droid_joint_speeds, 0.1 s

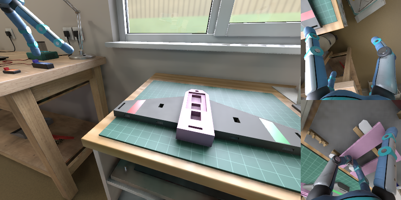R joints 85 87 -112 85 -62 54 20, 441 -525 40, 4 13 -99, -95 31 0, 2, tips 0 -6 123, 93 0 112, 0 9 123, -94 0 110. L joints 92 73 -77 119 -77 86 -102, 401 255 196, 1 1 -100, -97 -23 -1, 122, tips 0 68 123, 93 0 111, 0 -68 123, -96 0 109. Torso joints 411. Base. Head 2 28. Camera 168 2 231, 89 2 -46, 3 -100 0

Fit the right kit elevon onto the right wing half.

[0.00, 0.00, 0.00, 0.00, 0.00, 0.00, 0.00, 1.00, 0.000, 0.000, 0.000, 0.000, 0.000, 0.000, 0.000, 0.000, 0.000, 0.037, 0.000, 0.031, 0.00, 0.00, 0.00, 0.00, 0.00, 0.00, 0.00, 0.04, 0.000, 0.000, 0.000, 0.000, 0.000, 0.000, 0.000, 0.000, 0.000, 0.000, 0.000, 0.000, 0.000, 0.000, 0.000, 0.00, 0.00, 0.00]
